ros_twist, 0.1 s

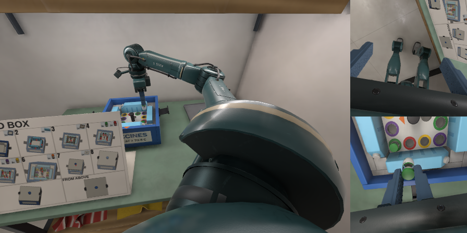R 481 -456 988, -1 -1 -100, 71 -70 0, 19. L 469 103 1190, 0 0 -100, 0 -100 0, 110. Base. Head -59 38. Camera 74 -74 1308, 41 -68 -61, -86 -51 0

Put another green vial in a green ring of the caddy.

right_twist: {linear: {x: 0.188, y: 0.139, z: -0.003}, angular: {x: 0.00, y: 0.00, z: 0.00}}
right_gripper: {position: 0.011}
left_twist: {linear: {x: 0.000, y: 0.000, z: 0.000}, angular: {x: 0.00, y: 0.00, z: 0.00}}
left_gripper: {position: 0.110}
cmd_vel: {linear: {x: 0.000, y: 0.000}, angular: {z: 0.00}}
head: {pan: 0.00, tilt: 0.00}
